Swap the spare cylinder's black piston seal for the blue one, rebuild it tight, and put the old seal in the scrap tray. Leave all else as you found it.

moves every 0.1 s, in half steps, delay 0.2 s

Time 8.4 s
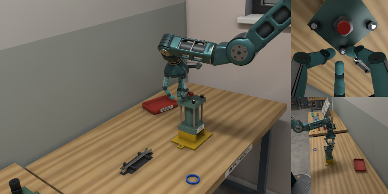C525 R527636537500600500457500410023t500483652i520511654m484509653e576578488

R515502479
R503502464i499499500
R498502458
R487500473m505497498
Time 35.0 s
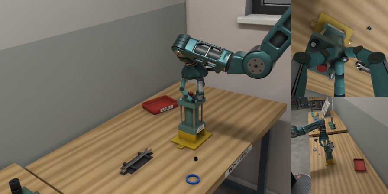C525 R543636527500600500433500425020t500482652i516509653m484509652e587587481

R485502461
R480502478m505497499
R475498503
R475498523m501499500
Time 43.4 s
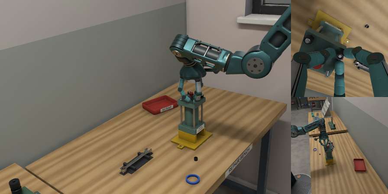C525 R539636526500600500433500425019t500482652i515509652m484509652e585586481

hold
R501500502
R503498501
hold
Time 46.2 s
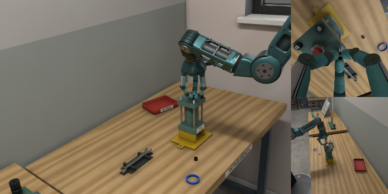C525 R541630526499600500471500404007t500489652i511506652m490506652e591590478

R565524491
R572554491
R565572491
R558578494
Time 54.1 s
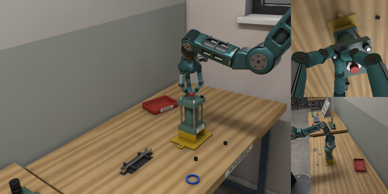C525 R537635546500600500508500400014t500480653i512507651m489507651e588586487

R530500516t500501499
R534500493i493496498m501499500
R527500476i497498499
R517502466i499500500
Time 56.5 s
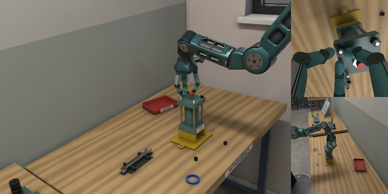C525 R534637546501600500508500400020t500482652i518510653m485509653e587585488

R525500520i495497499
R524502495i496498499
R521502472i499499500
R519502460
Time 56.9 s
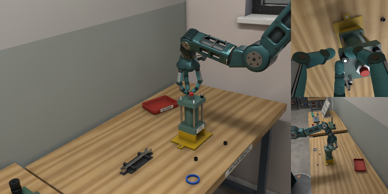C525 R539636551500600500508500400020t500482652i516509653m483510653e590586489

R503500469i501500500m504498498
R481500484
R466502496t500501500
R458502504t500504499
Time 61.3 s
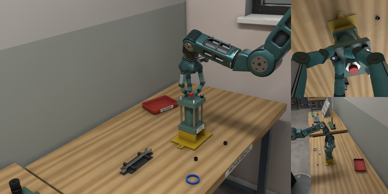C525 R538636545500600500508500400022t500478654i516509652m484509652e589586487

R508498531
R521498537501500502500
R524498529
R523502504i495497498
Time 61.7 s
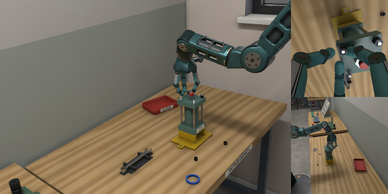C525 R536636548501600500508500400023t500482653i520512654m484509652e588584490

R522502480i498499499
R521500466
R511502463
R490500476i501500501m504498499
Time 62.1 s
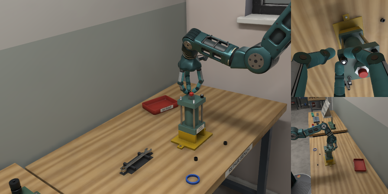C525 R540636549499600500508500400022t500482653i515509652m481511654e592588487

R473500491
R459500499i501500500
R462502506m499500500
R484502519t500504498
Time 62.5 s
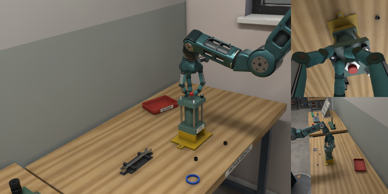C525 R539636545500600501508501400022t500478654i516509653m485509652e591587486

R507498529t500501499
R520496535
R525498531t500499501i495497499
R524500508i494496498
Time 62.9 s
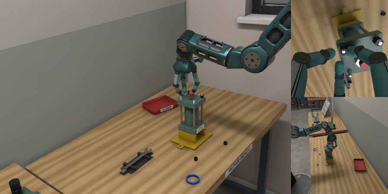C525 R535636547501600500508500400022t500483652i520512654m484509653e587585489

R522502480i497498499
R518502465i499500500
R511502463m504498499
R490498476i501501500
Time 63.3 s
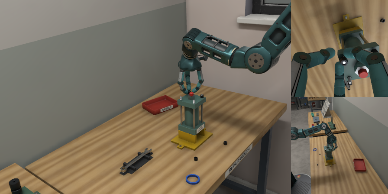C525 R540636550499600500508500400022t500482653i515509652m481511653e591587488

R473498491
R459502499t500503498
R462502508t500505498
R484500519t500504498
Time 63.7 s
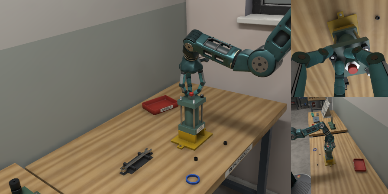C525 R539636545500600501508501400022t500478654i516509652m485509653e591587486

R505498528t500501500
R520498535m499500500
R527498530i494497499
R524500508i493496498
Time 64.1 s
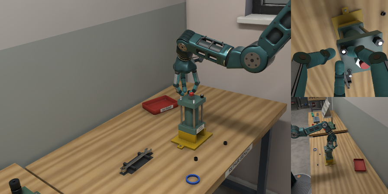C525 R535636548501600500508500400023t500483652i521512654m485509652e588584490

R521502483i497498499
R518502465i500500499
R511502461i501501500m503498499
R490498476m504497499
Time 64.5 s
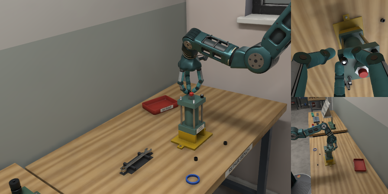C525 R540636550499600500508500400021t500482652i515508652m481511653e591586488

R473500491
R461502498m501500500
R466502507t500505498
R486500518t500504498
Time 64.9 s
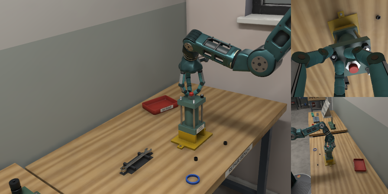C525 R538636545500600500508500400021t500478654i515509652m485509653e589586487

R505498530t500501500
R519498538t500499500
R525498531i495497499
R526500505i494497498
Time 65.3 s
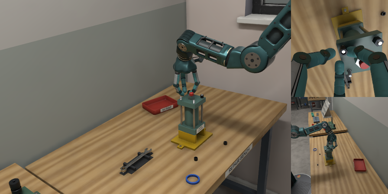C525 R535636547501600500508500400022t500483652i520512654m485509653e587585489

R522502480i498499499
R520502464
R509500464i501500500
R489498478m503498498
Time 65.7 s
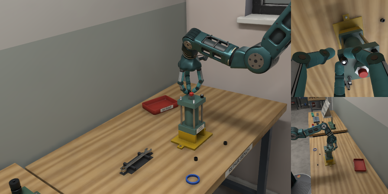C525 R540636549500600500508500400022t500482652i515509652m481511654e592588487

R478498500
R481498516
R490498517t500504499m499500500
Rt500502500
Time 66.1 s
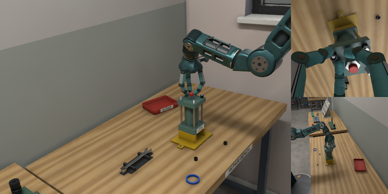C525 R539635546500600500508500400020t500480653i516509652m485509652e590587487

Rt500501500
hold
hold
Rt500505500i496498500m503498500
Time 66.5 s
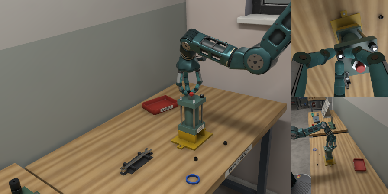C525 R538635547500600500508500400019t500482652i516509652m484509652e589586488

hold
R498500501t500505500
Rt500505500m504498500
Rt500500499i501500500
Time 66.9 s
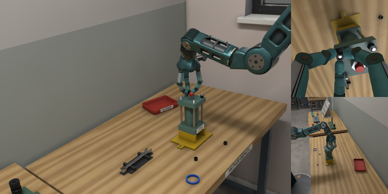C525 R538635547500600500508500400014t500486652i513508652m486508652e589586488

Rt500499500m503498501
Rt500505498i494497498m504498498
Rt500514494i483490491m514492491
Rt500519490i478487486m520489485
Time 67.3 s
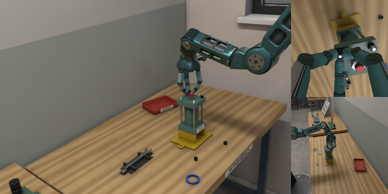C525 R538635547500600500508500400012t500487652i514508653m489506653e589586488

Rm519489486
Rt500516491
Rm518490488
R500500500500492500500
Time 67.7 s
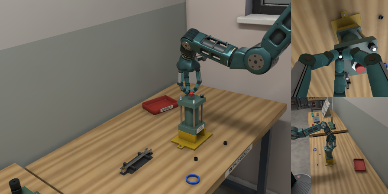C525 R538635547500600500508500400007t500489652i512507652m490506651e589586488

R500498500500476500500
R500498500500464500500
R500496500500462500500
R500494500500462500500
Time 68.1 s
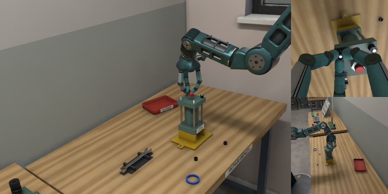C525 R538635547500600500520500402007t500489652i512507652m490506651e591587487

R500494500500462500500
R500484500500472500500
R500470500500486500500
R513460495498500501500
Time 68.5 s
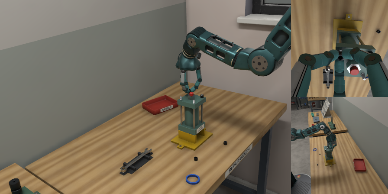C525 R538634547500600500547500411007t500489652i512507652m490506651e593588488

R536458488498510501500
R559476481500514500500t500517491i479489486m517490489
R578502474500518500500t500519489i477487484m520489487
R583530471500520500500t500521487i474486481m522487484
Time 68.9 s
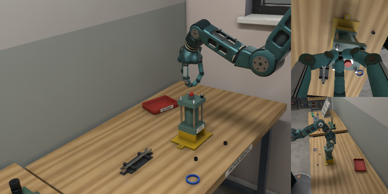C525 R543625546500600500546500411007t500489652i512507652m490506651e597590486

R580548475499518498500t500523486i472485479m525486481
R568562477499518498500i472485479
R559574481500518500500i472485479
R550582485500518500500i472485479
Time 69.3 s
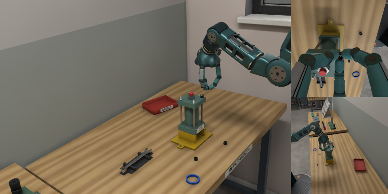C525 R558631540500600500534500406007t500490652i512507652m490506651e606595478

R542586486500518500500
R534590489500518500500
R529594491500518500500i472485479
R521594494502520499500i472485479
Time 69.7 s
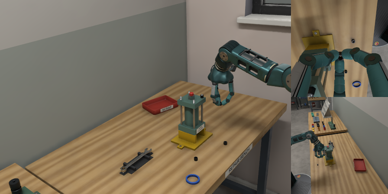C525 R570651536500600500519500402007t500490652i512507652m490506651e617598468

R513596495502520499500i472485479m525486482
R507586497500516500500i472485479m525486482
R504574499500514500500i471485479m525486482
R502554499500510500500i471486479m525486482
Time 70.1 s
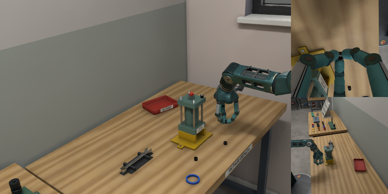C525 R574669535500600500507500400007t500490652i512507652m490506651e617598468

R500532500i471486479m525487482
R500518500i471486479
R500514500i471486479m525487482
R500510500i471486479m525487482
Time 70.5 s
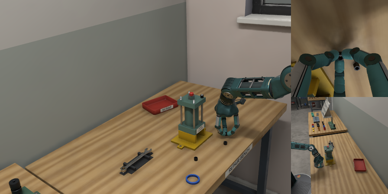C525 R575682534500600499499499400006t500490652i512507652m490506651e614598471

Ri471486479m525487482
Rt500523485i471486478m525487482
Ri471486478m525487482
Ri471486478m525487482
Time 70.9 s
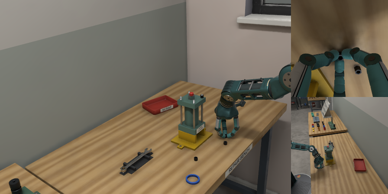C525 R575684534500600500500500400006t500490652i512507652m490506651e613597472

Rt500512493i484493491m513493492
Rt500500501i500500501m501500500
Rt500499500i501500500m499500500
Rt500499500i501501500m499501500
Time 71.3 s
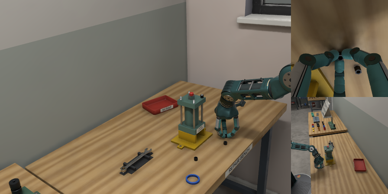C525 R575684534500600500500500400007t500490652i512507652m490506652e613597472

Rt500499499i501501499m499501499
Rt500498499i502501499m498501499
Rt500490499i507504499m492505500
Rt500488500i508505500m491505501
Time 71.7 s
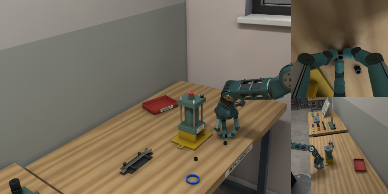C525 R575684534500600500500500400012t500487652i514508652m488507652e613597472

Rt500491501i506503501
Ri502501501
R500492500
R500474500
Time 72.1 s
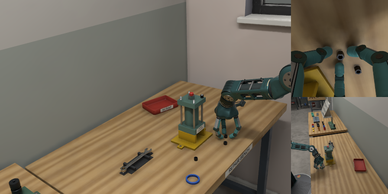C525 R575684534500600500500500400032t500476653i521512652m479512652e613597472

R496450500500496500500
R487428501500486500500
R481414501500480500500
R473408502500476500500
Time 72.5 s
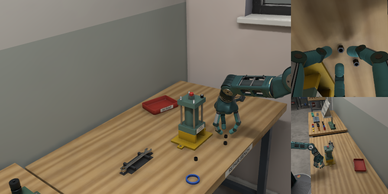C525 R574674534500600500504500400032t500476653i521512653m479512652e616598469

R467406504500476500500
R464406506500476500500
R459406505500476500500
R457406506499476498500
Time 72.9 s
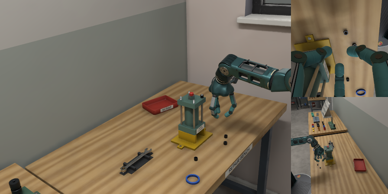C525 R567653535500600501522501402032t500476653i521512653m479512652e615598469

R457410504497476499500
R453412506498476501500
R450432505500476500500
R452470504500478500500
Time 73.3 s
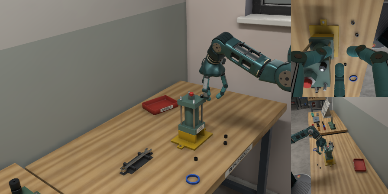C525 R559636536500600500537500407032t500476653i521512653m479512652e610597473

R465504503498484501500
R484526502
R496532501
R502530499
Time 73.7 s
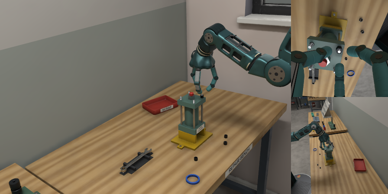C525 R550632537500600500550500413032t500476653i521512653m479512652e604594479

R502522499
hold
hold
hold
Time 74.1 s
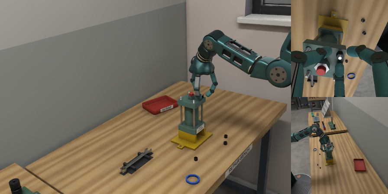C525 R550636537500600500550500413032t500476653i521512653m479512652e605595478

Rt500506500i495497500m504498500
R500498500
Rm504498500
R503500501t500504498i495497498m504498498
R518500502t500510496i488493494m512493495
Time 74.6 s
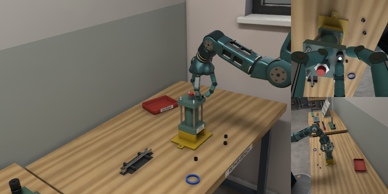C525 R550636537500600500550500413023t500481653i517510653m482510652e605595478

R530500499t500500501i500500501m501499500
R513500490t500497502i503502502
R488502481m497502502
R470502479t500498500m498501501
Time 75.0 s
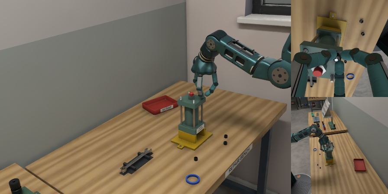C525 R553636537500600500550500413012t500485651i510506650m486508651e607595477

R466502483
R473500502t500504498
R485498523
R498498537
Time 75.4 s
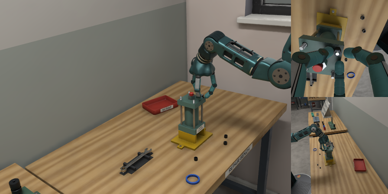C525 R548636534500600500550500413021t500480653i515509653m484509652e604595477

R504500543i497498499
R514502525
R526502501i497498498
R532498483i499499499
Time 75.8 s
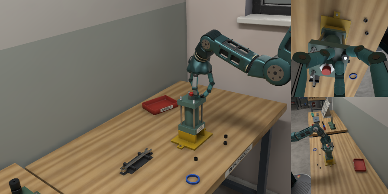C525 R548636541500600500550500413021t500482652i517510653m484509652e603594480

R533500474m502499499
R515500473m505497498
R489500477
R469502482m501499500
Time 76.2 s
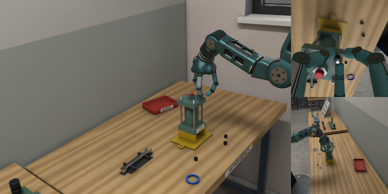C525 R553636538500600500550500413021t500482652i515509652m482511653e607595477

R462502485
R470502501t500504499
R485498521
R499498535
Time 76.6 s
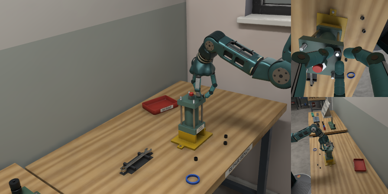C525 R548636535500600500550500413020t500481652i515509652m484509652e604595477

R506498543
R515500528i495497498
R525502503
R529500482i499500500
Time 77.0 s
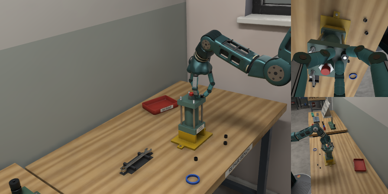C525 R549636540500600500550500413020t500482652i517510653m484509652e603594480

R534502472
R517500472m505497498
R489500478
R470502484m501500499
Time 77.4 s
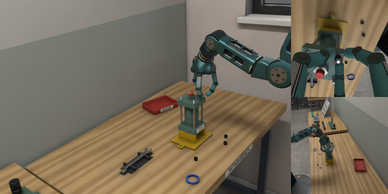C525 R553636537500600500550500413020t500482652i516509652m483510653e607595476

R460502486
R470502499m499500500
R487498520t500502499
R499498535
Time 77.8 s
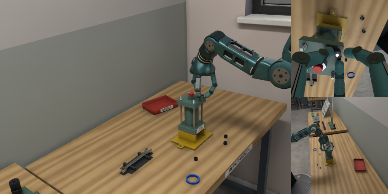C525 R548636535500600500550500413020t500481653i516509652m485509652e604595477

R506500543
R515502526t500499500i494497498
R525502503
R530500484i499500499
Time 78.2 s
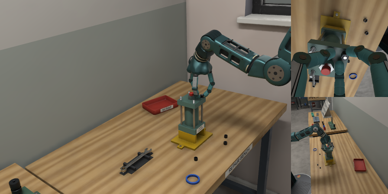C525 R548636540500600500550500413021t500483652i518510653m485509652e602593480

R534500472i501500500
R517498472m505497499
R489500478
R470502484t500501500m501499500
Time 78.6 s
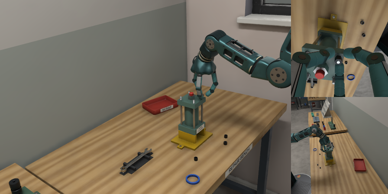C525 R553636538500600500550500413021t500482652i515509652m482511653e607595477

R462504485
R470502501t500505499
R485498521
R499498535t500501500
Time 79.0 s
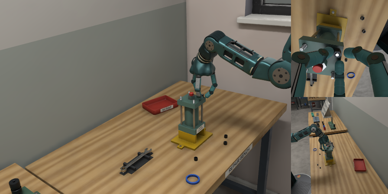C525 R548637535500600500550500413020t500481653i516509652m485509652e604595477

R506500543t500499500i496497499
R515500526i494496498
R524502501
R530500484i499500500
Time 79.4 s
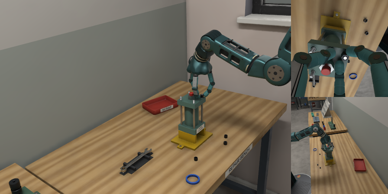C525 R548636541500600500550500413020t500483652i517510653m485509652e603594480

R535500473
R517500472
R491500478m504498498
R472502483m501499500
